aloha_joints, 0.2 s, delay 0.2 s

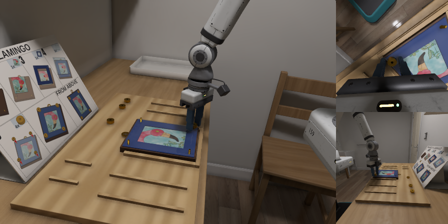R joints 14 38 120 0 23 -159, 495 -112 55, 0 0 -100, 58 81 0, 34. Torso joints 542. Camera 543 618 444, 5 -90 -44, -99 -9 8
[0.251, 0.658, 2.094, 0.000, 0.394, -2.772, 0.31, 0.542]

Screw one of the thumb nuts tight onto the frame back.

[0.250, 0.658, 2.093, -0.001, 0.394, -2.910, 0.31, 0.542]
